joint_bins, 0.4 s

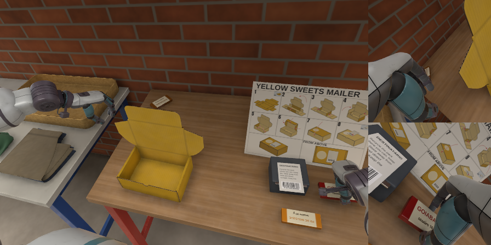R joints 77 87 -77 98 58 -32 21, 638 -652 47, 3 -21 -98, 99 10 1, 31, tips 21 21 153, 23 90 154, 9 55 79. L joints 88 71 -73 121 56 -46 32, 681 253 184, 15 -7 -99, -88 44 -17, 30, tips 21 -33 153, 30 -83 155, 6 -83 155. Torso joints 472. Base. Camera 103 -375 835, 65 31 -69, 31 -94 -12

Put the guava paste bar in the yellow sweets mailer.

129 130 131 130 133 124 124 35 128 128 128 128 128 128 128 128 128 128 128 128 128 128 128 128 65 128 128 128 128 128 128 128 128 128 128 128 128 128
